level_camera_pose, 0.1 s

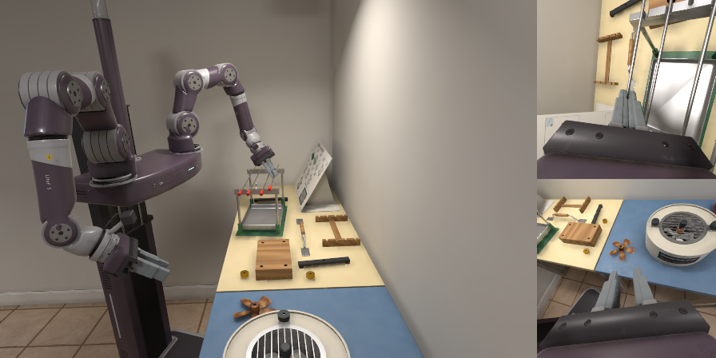R -271 412 644, 72 64 27, 36 0 -93, 26. L 3 406 1354, 48 78 -40, -82 56 9, 4. Base. Camera 631, -2 30 95, 100 5 0
R432603411572564527536500407026 L501602588548578460418556509004 B500500500

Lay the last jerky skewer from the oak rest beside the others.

L501603589548578460418556509000
